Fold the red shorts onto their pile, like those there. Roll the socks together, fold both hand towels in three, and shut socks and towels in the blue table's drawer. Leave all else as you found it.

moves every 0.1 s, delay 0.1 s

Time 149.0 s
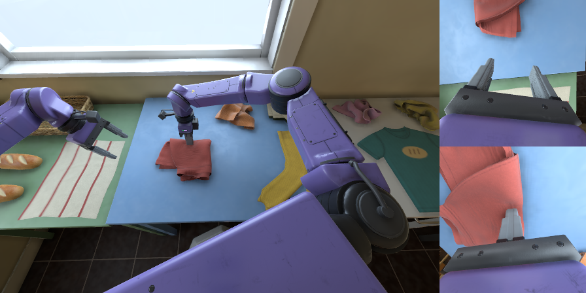C557 R463650345501598482494518598000e539569331 L409622323542591502475514404070e372564239 E476557

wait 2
R501500498
R501497498
R501492499500500499500
R500489500501500500524
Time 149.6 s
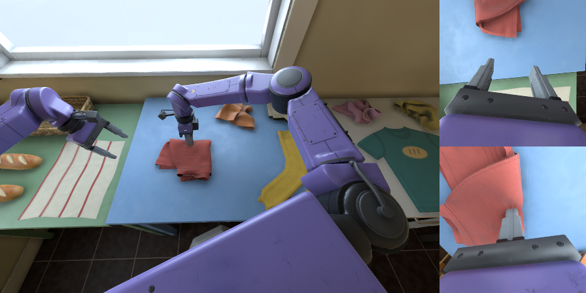C557 R464650344501598482494518598000e539569331 L409622323542591502475514404070e373564239 E476557

R500486501
R500487501502500500540
R500489502502500500525
R500492502502500500522
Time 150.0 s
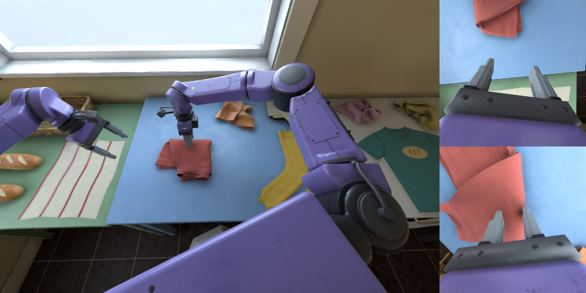C557 R464646345501599483494517598049e540566331 L409622323542591502475514404070e373564239 E476557

R500494503
hold
hold
hold
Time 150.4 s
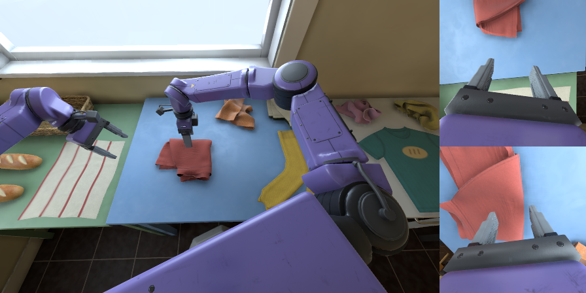C557 R464644345501599485494515599062e540565330 L409622323542591502475514404070e373564239 E476557

hold
R500503500
R500506500
R500510500
R499513500
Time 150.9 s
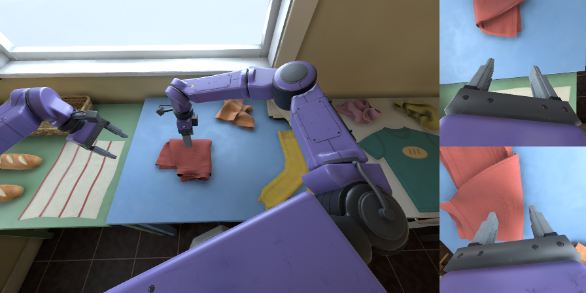C557 R464645345501599485494515599062e540566330 L409622323542591502475514404070e373564239 E476557

R499515501
R499516501
R500515501
R500512500
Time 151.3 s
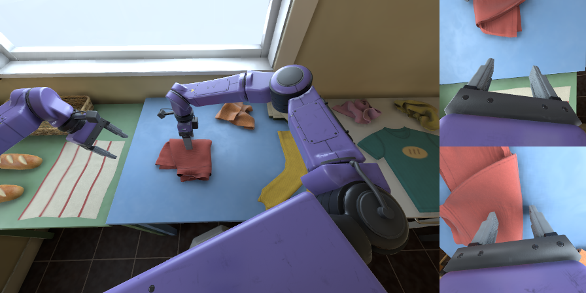C557 R463650346501599485494515599062e539569330 L409622323542591502475514404070e373564239 E476557

hold
hold
hold
hold
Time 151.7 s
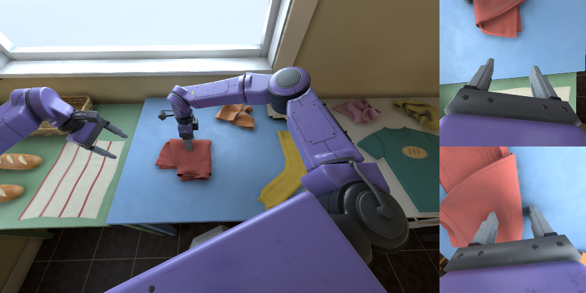C557 R463651346501599485494515599062e538569331 L409622323542591502475514404070e372564239 E476557

R500503498499500500493
R500503497499500500486
R501503496
R500502496499500500490
R501502495499500500490
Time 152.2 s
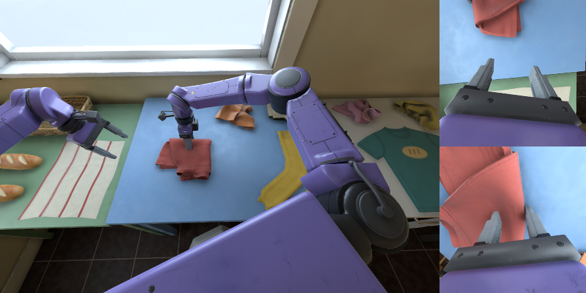C557 R463651345501599485494515599039e539569331 L409622323542591502475514404070e372564239 E476557

R501501496499500500495
R501502496
R500502496499500500492
R500502495
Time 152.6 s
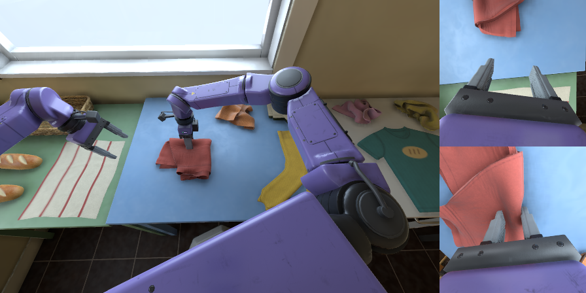C557 R463651344501599484494516598027e539569331 L409622323542591502475514404070e372564239 E476557

R501502495499500499492
R501502495
R501502495499500499492
R501502495
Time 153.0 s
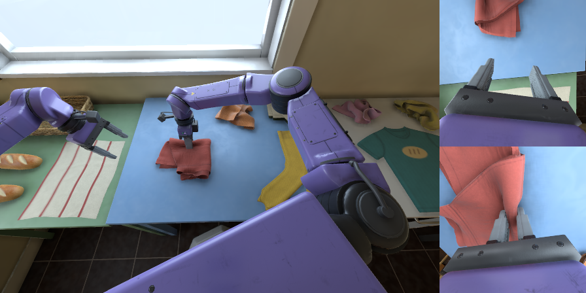C557 R463651343501599483494517598015e539569331 L409622323542591502475514404070e372564239 E476557

R501503495499500500493
R501503495
R501504496499500500495
R501504495499500500495
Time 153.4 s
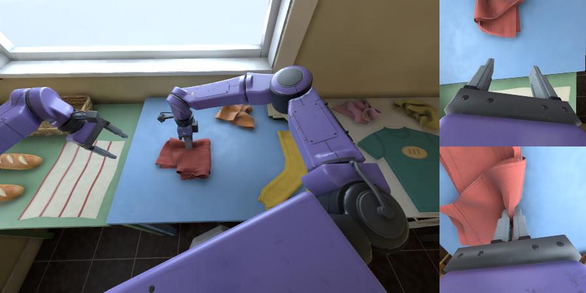C557 R463650342501598482494518598009e540569331 L409622323542591502475514404070e372564239 E476557

R501504495499500500495
hold
hold
hold
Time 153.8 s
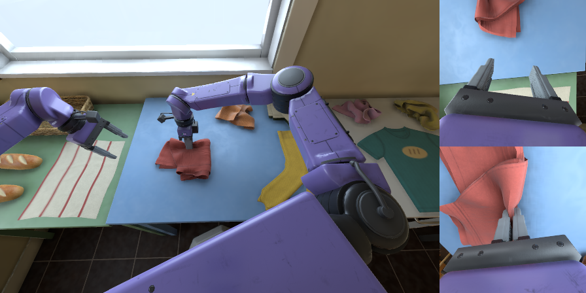C557 R463650341500598482495518598009e540569331 L409622323542591502475514404070e372564239 E476557

R500504498
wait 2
R501500497
R501494496502500499500
R501486495504500500500
R501478494506500500500
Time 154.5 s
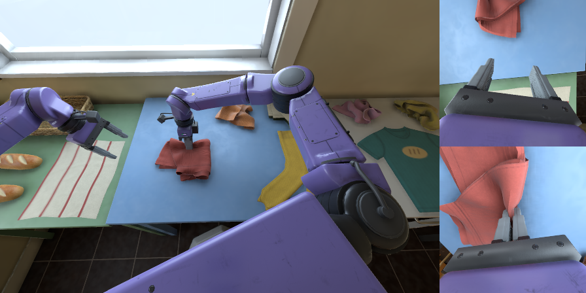C557 R464650340501598482495518598008e540569331 L409622323542591502475514404070e372564239 E476557

R502472493507500500500
R503467492508500500500
R503465490507500500500
R503463488505500500500
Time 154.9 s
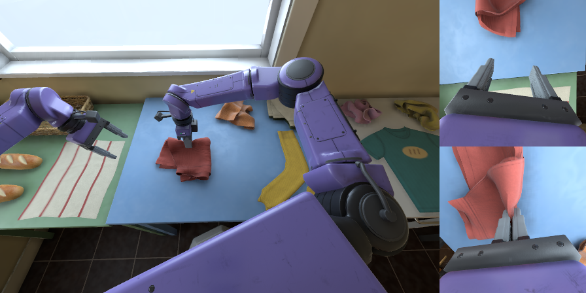C557 R464641338501600490495510599008e544561330 L409622323542591502475514404070e373564239 E476557

R503462487504500500500
R504461486503500500500
R505461486503499500500
R506462486503500500500
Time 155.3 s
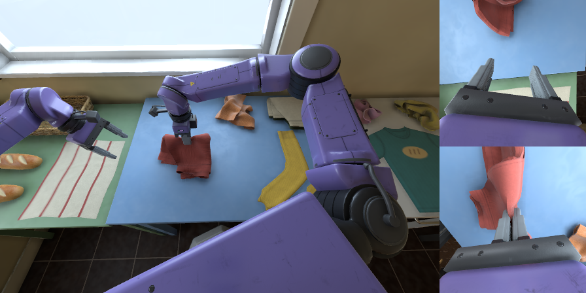C557 R465629334500600495495505600008e547554329 L409622323542591502475514404070e373564239 E476557

R507464488503500500500
R507466489503500500500
R508468493503500500500
R509471495
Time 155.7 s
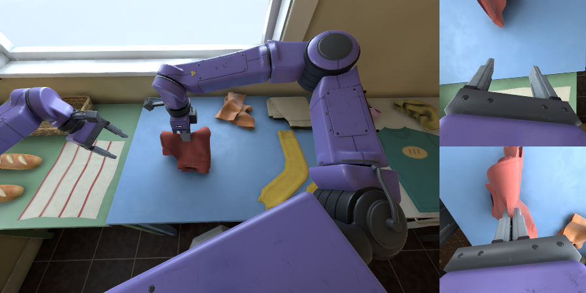C557 R467617330500600499494501600008e551547327 L409622323542591502475514404070e373564239 E476557

R512473499
R516475500
R521476503
R526478504
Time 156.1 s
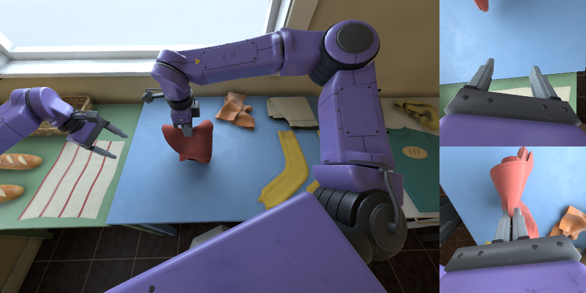C557 R471609329500600500494500600008e556544325 L409622323542591502475514404070e373564239 E476557

R530479505
R534481507
R535483508
R534486508
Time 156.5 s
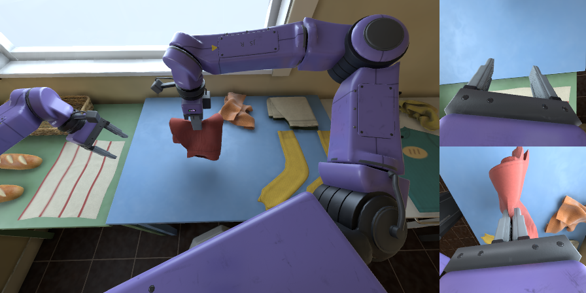C557 R479603331500600500494500600008e563542323 L409622323542591502475514404070e373564239 E476557

R529489508
R523492506
R514495505
hold
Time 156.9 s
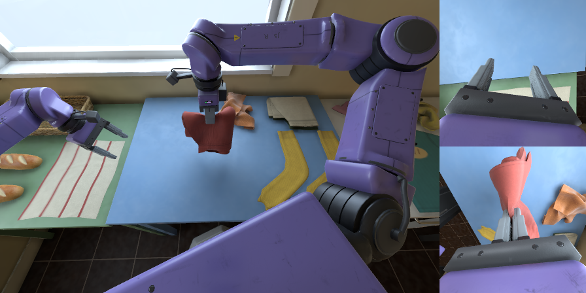C557 R490599333500600500494500600008e573542320 L409622323542591502475514404070e372564239 E476557

hold
hold
hold
hold
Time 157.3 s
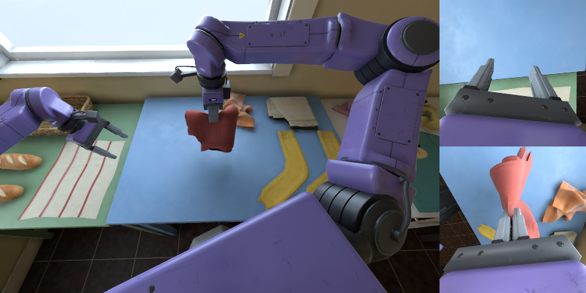C557 R491598334500600500494500600008e574542320 L409622323542591502475514404070e373564239 E476557

R500499499501500500500
hold
hold
hold
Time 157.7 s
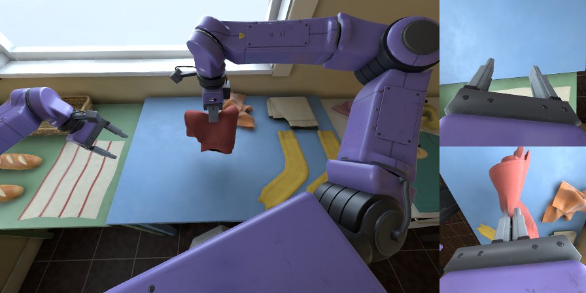C557 R491598334500600500494500600008e574541320 L409622323542591502475514404070e373564239 E476557

hold
R501500500
hold
hold
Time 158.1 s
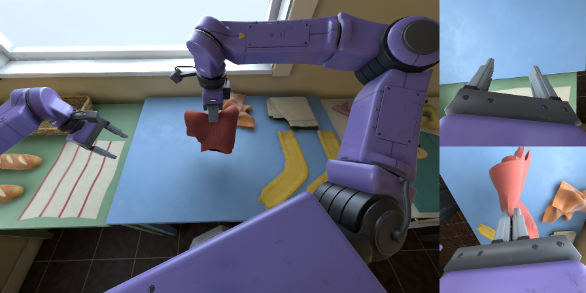C557 R491598334500600500494500600008e574541320 L409622323542591502475514404070e373564239 E476557

hold
hold
hold
hold
